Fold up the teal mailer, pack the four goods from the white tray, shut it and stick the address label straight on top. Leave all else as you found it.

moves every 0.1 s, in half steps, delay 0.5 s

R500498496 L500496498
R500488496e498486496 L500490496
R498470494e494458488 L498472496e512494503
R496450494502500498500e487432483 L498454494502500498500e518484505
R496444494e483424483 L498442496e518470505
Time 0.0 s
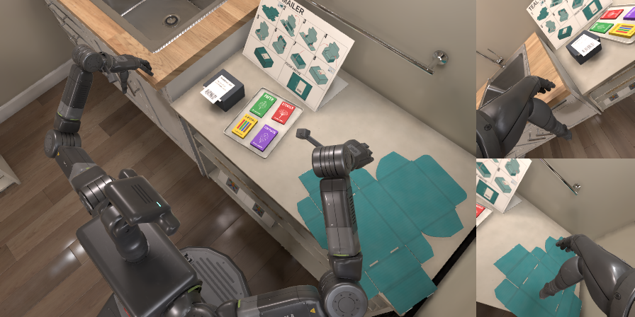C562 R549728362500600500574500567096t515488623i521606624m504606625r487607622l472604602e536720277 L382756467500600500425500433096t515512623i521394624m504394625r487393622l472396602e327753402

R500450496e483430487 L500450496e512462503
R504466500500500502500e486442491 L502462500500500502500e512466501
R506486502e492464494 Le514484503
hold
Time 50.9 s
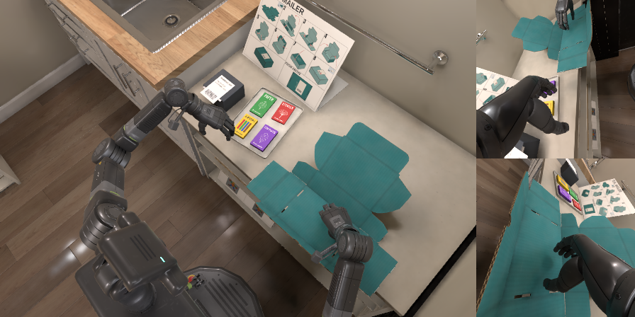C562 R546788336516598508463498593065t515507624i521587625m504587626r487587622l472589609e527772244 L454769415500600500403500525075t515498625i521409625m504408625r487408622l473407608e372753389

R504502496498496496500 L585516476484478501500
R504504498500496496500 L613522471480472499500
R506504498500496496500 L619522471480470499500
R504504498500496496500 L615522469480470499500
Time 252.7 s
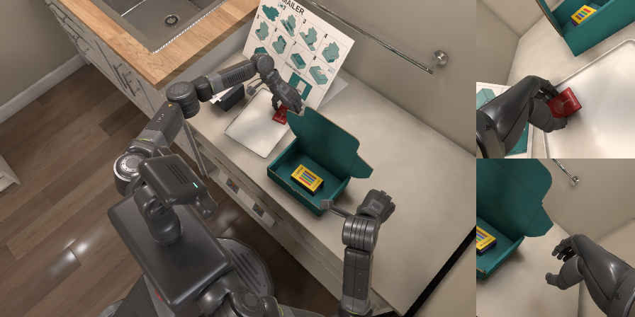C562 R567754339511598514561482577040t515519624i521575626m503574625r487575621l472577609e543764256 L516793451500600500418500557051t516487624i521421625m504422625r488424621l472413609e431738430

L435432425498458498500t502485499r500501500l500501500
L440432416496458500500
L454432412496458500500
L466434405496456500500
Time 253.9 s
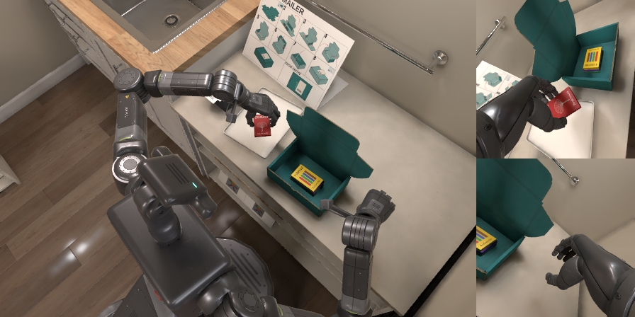C562 R567754339511598514561482577040t515519624i521575626m503574625r487575621l472577609e543764256 L495761417501600499400501497051t515487625i521421625m504421626r488426621l472416609e394724435

L581554437500458502500
L582562445502458502500
L580566453502458500500e615534437
L578572459502458500500
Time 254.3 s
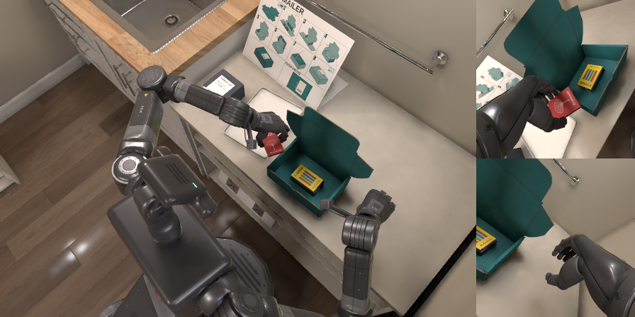C562 R567754339511598514561482577040t515519624i521575626m503574625r487575621l472577609e543764256 L506760396500600499406500466051t515487625i521421625m504421626r488426621l472417609e423725434

L563566469502466500500
L533554483
L508534496500494498500
hold
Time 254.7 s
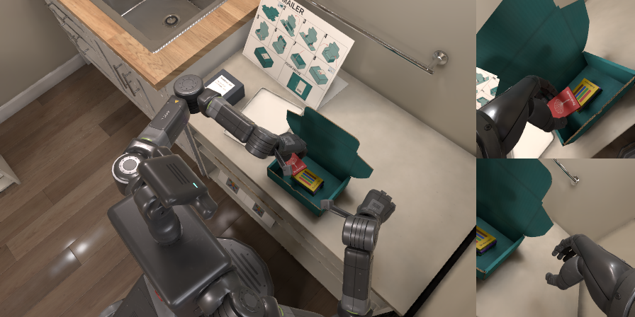C562 R567754339511598514561482577040t515519624i521575626m503574625r487575621l472577609e543764256 L521771384499600499419499442051t515487625i521421625m504421626r488426621l472417609e447732424

L496502502
hold
hold
Lt500493499i500505499m500503499l500501500
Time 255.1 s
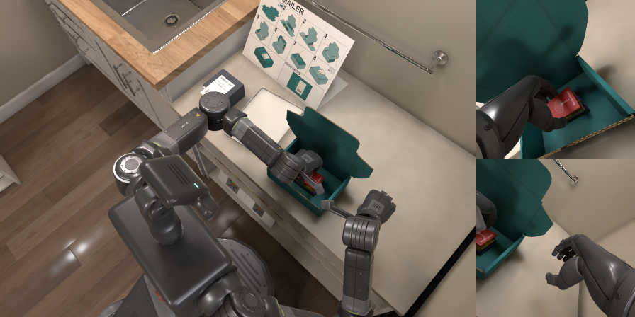C562 R567754339511598514561482577040t515519624i521575626m503574625r487575621l472577609e543764256 L532782379499600500431499428051t515487625i521421625m504421626r488426621l472417609e457737416

Lt500499500i501500500m500500501l500501500
Lt500501500i500499500m500499500r500499500l500499500
Lt500501500i500498500m500498500r500497500l500497500
Lt500501500i500498500m500497500r500496500l500497500
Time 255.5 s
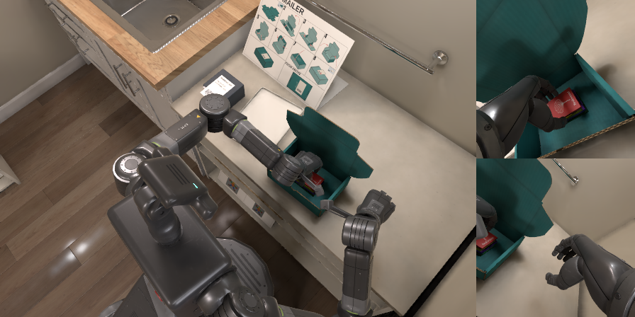C562 R567754339511598514561482577040t515519624i521575626m503574625r487575621l472577609e543764256 L532783379500600500431500427050t515486625i520421625m504421625r488426621l472417609e457738416

Lt500502500i500497500m500497500r500495500l500496500
Lt500507500i500493500m500493500r500486500l500494499
Lt500505500l500496500
Lr500493500
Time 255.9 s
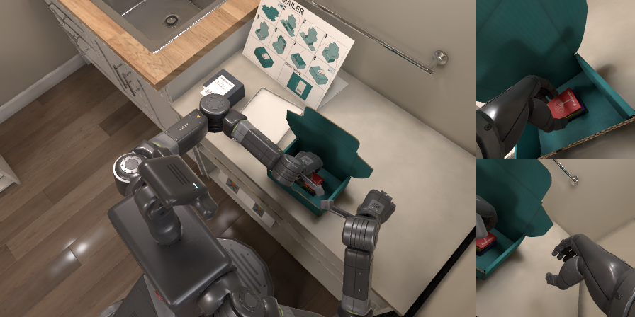C562 R567754339511598514561482577040t515519624i521575626m503574625r487575621l472577609e543764256 L532784379500600500431500427053t515489625i521420625m504420626r488426621l472416609e457738416

hold
hold
hold
L498488500
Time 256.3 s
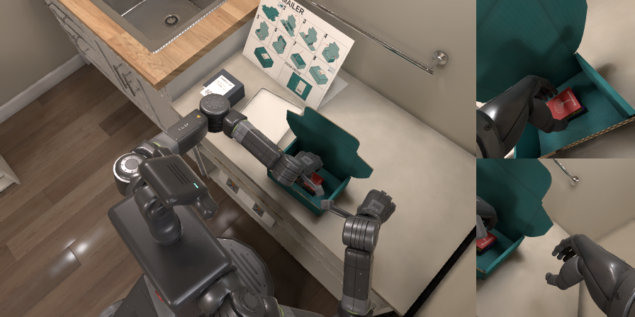C562 R567754339511598514561482577040t515519624i521575626m503574625r487575621l472577609e543764256 L532784379500600500431500427064t515493625i521414625m504414626r488415621l472410609e457738416

L498470500
L490446502
L476430503e495464514
L472440505e491466514
L480464503
L492488500
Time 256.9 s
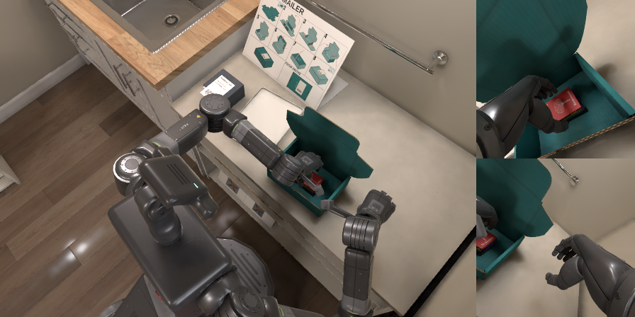C562 R567754339511598514561482577040t515519624i521575626m503574625r487575621l472577609e543764256 L532783379500600500431500428067t515494625i521412625m504412626r488411621l472409609e457737416

hold
hold
R483468529506498498500t500502500i500497500m501498500r500498500l500497500 L480498507510526502500t500498500i500503500m500503500r500503500l500504500
R470438557510496496500t500504500m501499500 L463498514520554501500t500495500i500505500m500505500r500506500l500506500
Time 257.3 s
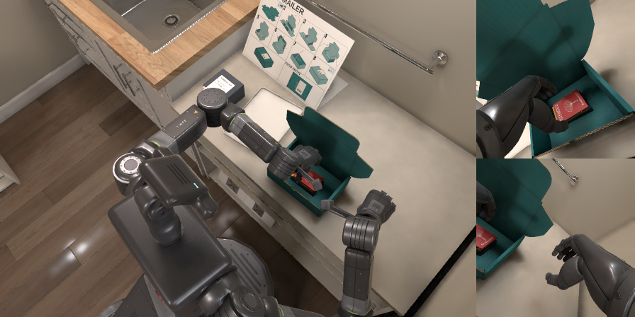C562 R567754339511598514561482577040t515519624i521575626m503574625r487575621l472577609e543763256 L528772380500600500431500428067t515494625i521412625m504412626r488411621l472409609e456731418

R459416578514496491500t501511498i500493498m500497499l500498500 L449496518526574501500i500505500m500505500l500506500
R459412578512496492500t500501500i500498499m500499500r500499500 L449492516526576501500t500496500i500505500m500505500r500505500l500506500e422474549
R461412572512496492500i500501500 L448488508524576503500t500496500i500505500m500505500r500505500l500506500e424470543
R463410568512496494500i500503501 L448486502524576503500t500496500i500505500m500505500r500505500l500506500e420470539
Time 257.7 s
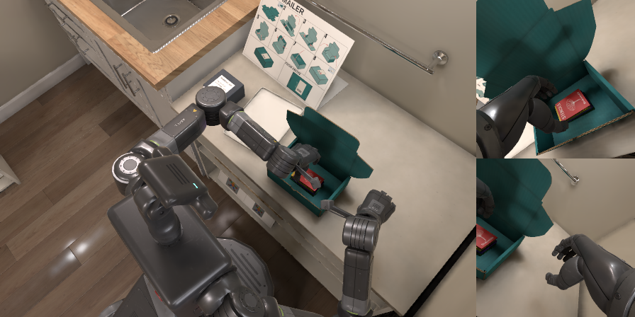C562 R567754339511598514561482577040t515519624i521575626m503574625r487575621l472577609e543764256 L528772380500600500431500428067t515494625i521412625m504412626r488411621l472409609e456731418

R465412570512496494500 L448492504522576503500t500496500i500505500m500506500r500505500l500506500e411476536
R463414576512496492500 L448498510522576501500t500496500i500505500m500506500r500505500l500506500e403478532
R466430586510496492500 L449504518522576501500t500496500i500505500m500506500r500505500l500506500
R466448596508498492500 L449510520522578499500t500496500i500505500m500506500r500504500l500506500
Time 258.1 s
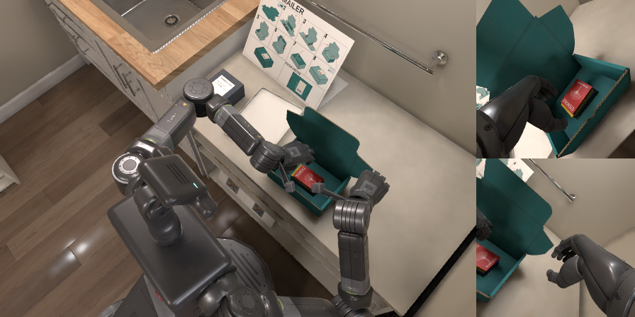C562 R561741351514597521558474577029t515526623i521569625m504572625r487573621l472574609e547759270 L521771383502599515408507461057t515490625i521418625m504418626r488418621l472417609e444728426

R472474605 L451512522520576499500t500495500i500505500m500506500r500504500l500505500
R476496603502500496500e483470563 L457514522518572499500t500495500i500505500m500506500r500504500l500505500
R485518571e495482524 L473516515512548499500t500495500i500505500m500506500r500504500l500505500
R495534528e502504494 L488520506t499495500i500505500m500506500r500504500l500505500
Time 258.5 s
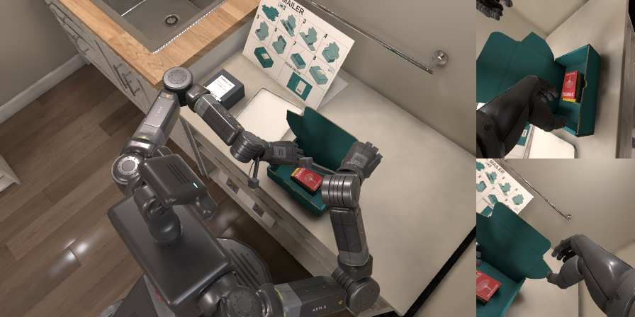C562 R555725365518594528555466577035t515522624i521572625m504572625r487572621l472574609e549749288 L512770385511596527401508512045t515485625i521425625m504425626r488424621l472426609e429723433

R502544500e501524480 L498522498t499494500i500505500m500506500r500504500l501505500
R504544494 L500520496t500494500i500505500m500506500r500504500l501505500
R500528496 L500512498t500494500i500505500m500506500r500504500l500505500
Lt500494500i500505500m500506500r500504500l500505500
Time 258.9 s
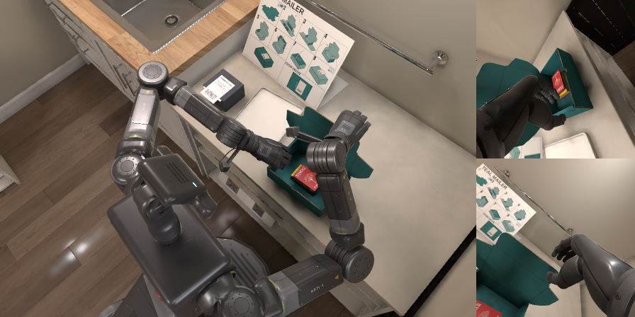C562 R550718385521593531553463576035t515522624i521572625m504572625r487572621l472574609e546741303 L503772389526591531419503559032t516479625i521431625m504433626r488430621l472433609e410720436

Lt500494500i500505500m500506500r500504500l500505500
Lt500494500i500505500m500501499r500504500l500505500
Lt500494500i500506500r500504500
Lt500494500i500501500r500504500
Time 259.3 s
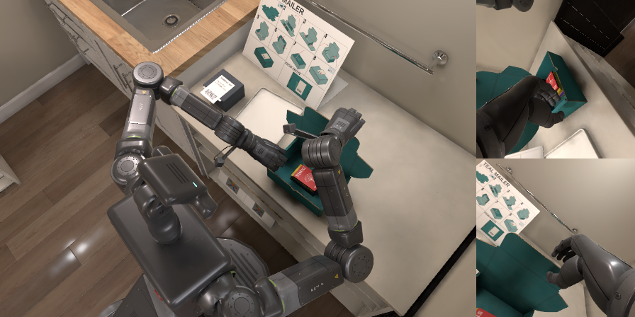C562 R549726389522593531552462576035t515522624i521572625m504572625r487572621l472574609e546744301 L502776390529591531425502566019t515473625i521437625m504441626r488435621l473439609e407721436

Lt501492497i500505498m500503499r500507500l500502500
L502500498t503478490i499513494m501507497r500509500l500502500
Lt505466481i499521490m501511495
Li499521490m501511495
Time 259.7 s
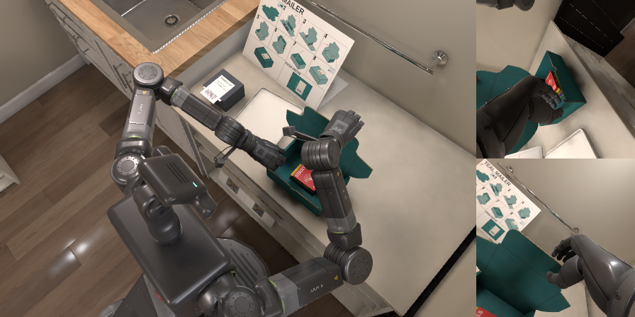C562 R549727389522592532552462576035t515522624i521572625m504572625r487572621l472574609e546745300 L502777390529591530425502566006t515465625i521443626m504446626r488440621l472446609e407721436

Lt506471483i500519491
Lt506470483
Lt506469482
Rt500505500i500495500m500495500r500495500l500495500 Li499517491
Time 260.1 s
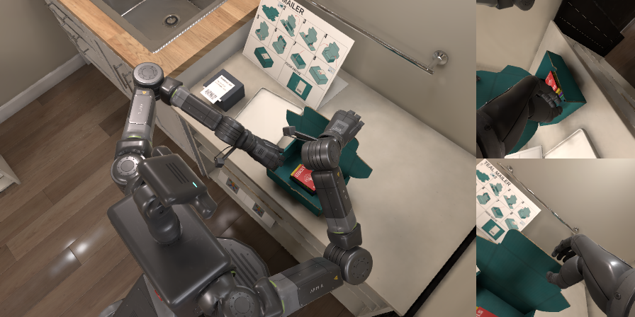C562 R549727389522592532552462576035t515522624i521572625m504572625r487572621l472574609e546745300 L502777390529591531425502566000t514459623i521445626m504447625r488448622l472449609e407721436

hold
Ri500494500m500495500r500495500l500495500
Rt500504500i500494500m500495500r500495500l500495500
Ri500494500m500495500r500495500l500495500
Rt500503500i500494500m500495500r500495500l500495500
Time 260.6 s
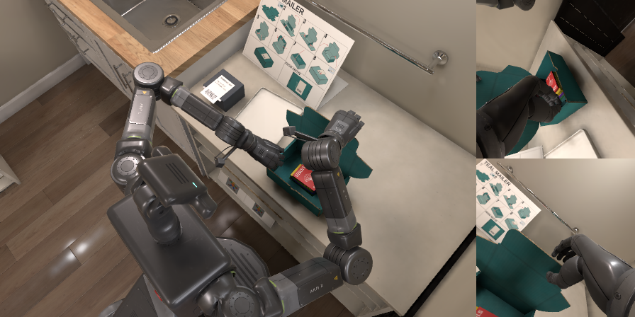C562 R549727389522592531552462576034t515522624i521571626m504572625r487572621l472574609e546745300 L502776390529591531425502566000t515457622i521449624m504449625r488451621l472449609e408721436

Rt500504500i500494500m500495500r500495500l500495500
Rt500504500i500494500m500495500r500495500l500495500
Rt500504500i500494500m500495500r500495500l500495500
Rt500504500i500493500m500495500r500495500l500495500
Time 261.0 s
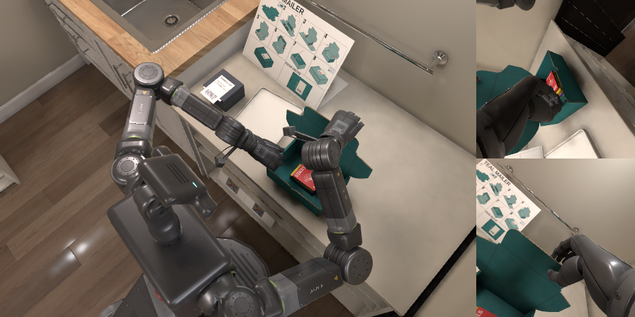C562 R549727389522592532552462576023t515527624i521564626m504565625r487566621l472568609e546745300 L502776390529591531425502566000t515457622i521449624m504449624r488451621l472449609e408721436

Rt500504500m500495499r500495500l500495500
Rt500504500m500495500r500495500l500495500
Rt500507498i499494498m500498499r500492500l500493500
Rt502522491i498486494m500496497r500494500 Lt506470482i497518491m500507496r500502500l500502500
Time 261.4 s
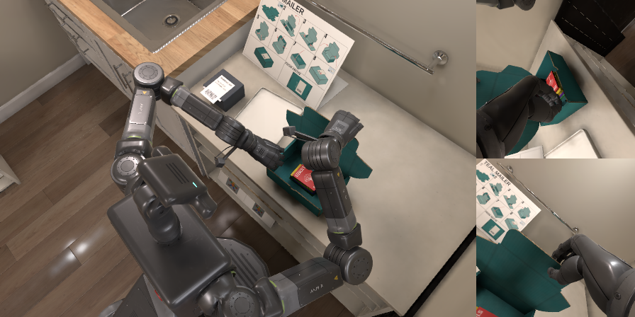C562 R549727389522592532552462576011t515532624i521557626m504559626r487559622l472561609e546745300 L502776390529591531425502566000t515457622i521449624m504449624r488451621l472449609e408721436

Rt504534482i498478489m500493495
Rt505536480i498477488m500493496r502494497 L498506496i497518492
Rt505535481i499475488m501492496r502493496 Lm502505497
Rl501497499 Lt506471483
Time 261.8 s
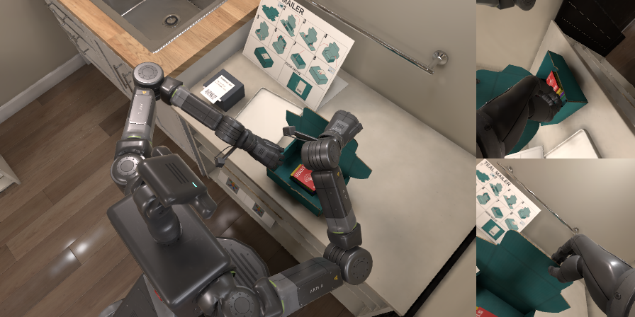C562 R549727389522592532552462576003t515535625i521553626m504553625r487553622l472555609e546745300 L502776390529591531425502566000t515455622i522449624m504452623r488451621l472449609e408721436

R500498498500500500500r501494497 Lt505477488i497517492m502505498
R500498498r501495498l501498499 Lt504482491i497514494m500505498
Lt503487494i498511495m500503499
R500498496504500498500 Lt503492496i499510496m500502499
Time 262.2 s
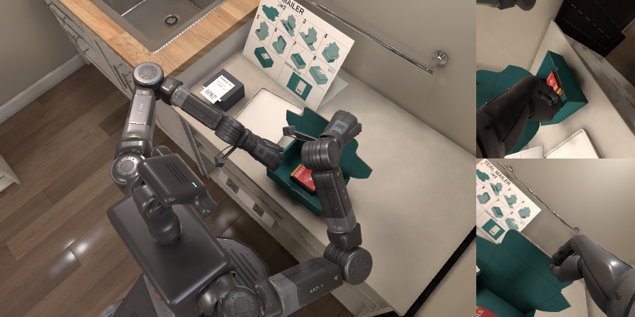C562 R549728389521593531552462576000t516539623i521551626m503550623r488548622l472550610e546745300 L502776390530591531425502566000t514452620i522449624m503454622r488453621l472451609e408721436

R496500492518502489500 Lr500496500l500496500
R489504484531502479500 Lt502496499i499508497m500501500r500500501l501500500
R485506481541504470500 Lt502501501i499505498m500500501r500501500l500501500
R485508479543504470500 Lr499500500l500501500
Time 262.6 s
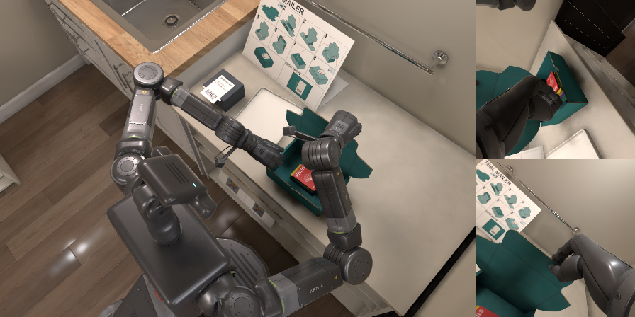C562 R549727389521593531552463577000t516538623i521551626m505550623r488547622l472548609e546745301 L502776390530590531425502566000t514451621i520447626m504452623r488453621l472451609e408721436

R485512481545504468500 Lt502500500r500497500l500497500
R483516479547504468500 L498508500500500502500t502499500i500507498
R483518479549504466500t504536480i498477488m500494497r501494497 Lt502498499m501501499
R483520479549504468500 Lt502497499i499508497
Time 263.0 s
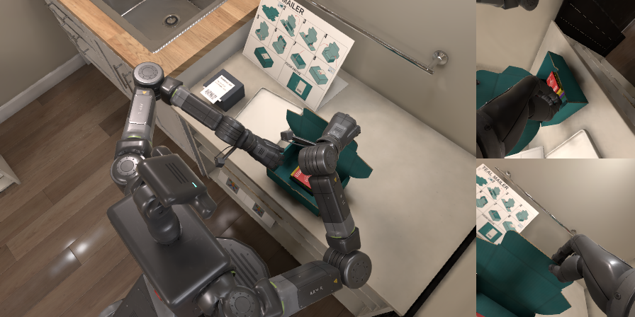C562 R548728388529586542549449571000t516538624i521551626m505549623r488547622l472549609e545752294 L502776390530590531425502566000t514452621i521447625m504452624r488452622l472450609e408721436

R485522481547502470500e441578436 Lt502495499
R485526481543502472500e434574443 Lt502494498i499509496m500502499
R485528481541504472500e424572451 Lt502493497
R487532485539504474500e414570462 Lt502493497i499510496
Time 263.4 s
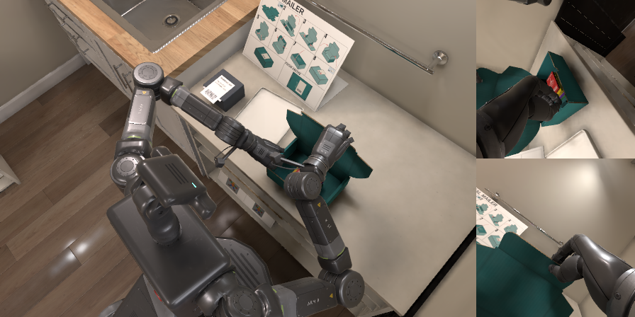C562 R546729386544567560539426555000t516538624i521551626m505550623r488547622l472550609e542762286 L502776390530590531425502566000t514452621i521446626m504452624r487450622l472448609e408721436

R498542494535502477500e419558473 Lt502495498i498509497r500504500l500504500
R506552506527500483500i498479490r502492496l502495498 L498508498t502501500i498505498m500501500
R517562517518500489500 Lt501502501i499505498
R523566525510498496500
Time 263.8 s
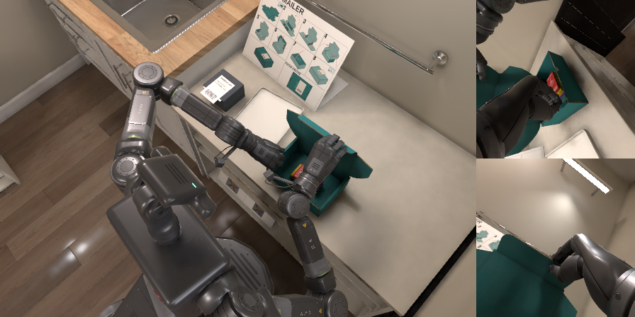C562 R543731383556538574522407531000t515537624i521550625m504550624r487548622l472551610e532777275 L502776390530590531425502566000t514452621i521446626m504451624r488449622l472447609e408721436

R523556525506498500500l500498499 Lt502500500i500506498r500496500l500496500
R517540517500500504500 Lt502499500
R504512502490500510500 Lt502497500i499507498
R492490488481500519500 Lt501500501i499505498r500503500l500503500
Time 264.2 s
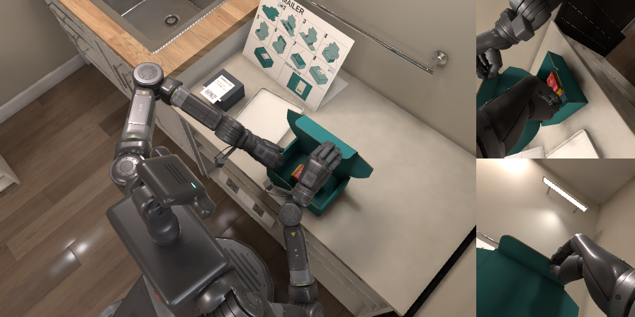C562 R542737381561512578506401510000t515538623i521550625m504550624r487549623l472551610e518787269 L502776390530590531425502566000t514452621i521446626m504451624r487452622l472450609e408721436

R481470477479498521500
R477460473479498519500 Li499506498
R483458479481498517500 Lt502500500i499507498r500497499l501497500
R492462488483498515500 Lt502499500i499508498
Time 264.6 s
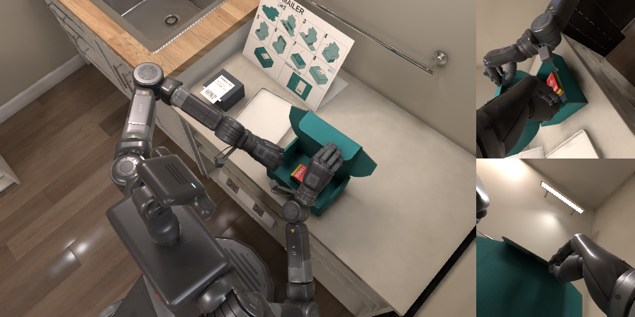C562 R545745385562506579503400505000t515537624i521549625m504551624r487549623l473547608e517788270 L502776390530590531425502566000t514453621i522446626m504452624r488450622l472448609e408721436

R498476496488498510500 Lt502497499i499508497l500497500
Lt501500500i499506498r500503501l500503500
Li499506498
Lr500503500
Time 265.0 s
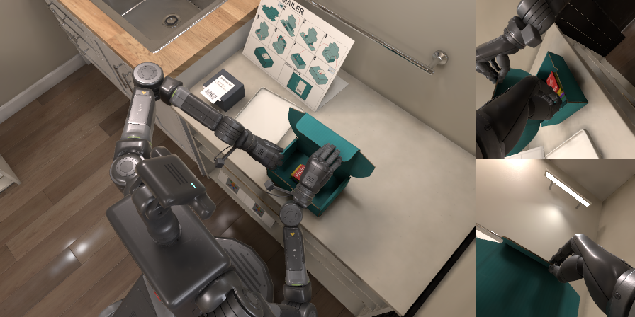C562 R542739381560522577513403518000t515537624i521549625m504549623r487548622l473547608e518788269 L502776390530590531425502566000t514452622i522446626m504451625r488453622l472451609e408721436

Ri498481490m500495498l501499500
L498502500t501503501i499503498m500498500r500497500l499497501
L498492500t501517503i500489501m500487502r499485502l496487503
L498478500t501531503i501478500m499470502r499468502l497473502
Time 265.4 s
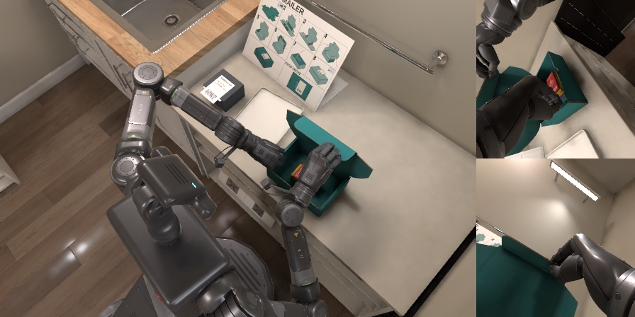C562 R541736380558531575519405525000t515537624i521549625m504549623r487548622l473548608e522785271 L502776390530590531425502566000t514452622i522446626m504452625r487451622l472449609e408721436

L500468500t500535502i500477500m500468501r500469500l501468499
L497462520i499480499m501480499r501482498
L492458558500502496500i499489499m501491499r501491498
L490442587492496494500l501496499e430468495
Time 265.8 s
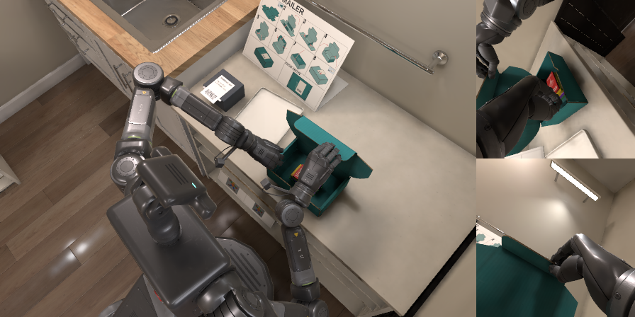C562 R541736380558531575518405525000t515537624i521549625m504549624r487548622l473548609e522785271 L502776390529591531425502566000t514453622i521445626m504451624r487451622l472449610e408720436

L490426593480486495500
L497408582464474498500
L509398566454464502500
L526396557446460504500
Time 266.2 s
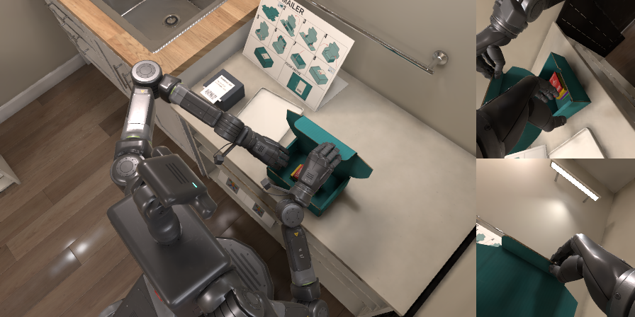C562 R541736380558531575518405525000t515537624i521549625m504549624r487548622l473548609e522785271 L502771391529591531425502566052t515487625i521421626m504419626r487420623l471417610e407718436

L548402552444458506500
Rt505536481i497482491r502492495l500498499 L572426553444458508500e558478506
L590454556444456508500e576480505
L599484562446454510500
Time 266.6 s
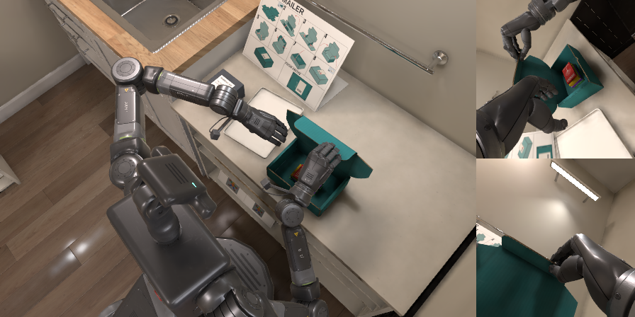C562 R541736380558531575518405525000t515537624i521549625m504549624r487548622l473548609e522785271 L500756409529594519419514557060t515491624i521416625m504416626r487416622l472413610e393712435

L601508568446454512500
Rr501493496 L582528551456462510500
L551540518
L524546491494492500500
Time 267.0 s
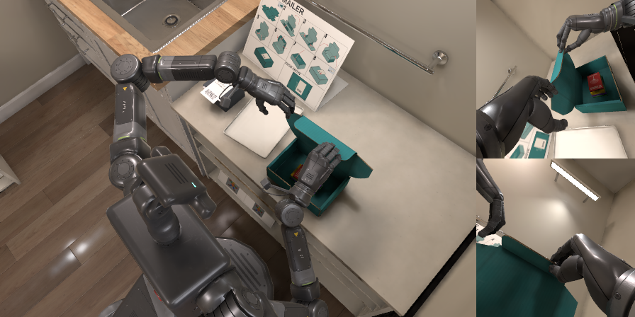C562 R541736380558531575518405525000t515537624i522549625m504549624r488548622l473548609e522785271 L508740417523597494407524529060t515491624i521416625m504416626r487415622l472413610e399709436

L511546480
L507538482
L503522488
Rl501498499
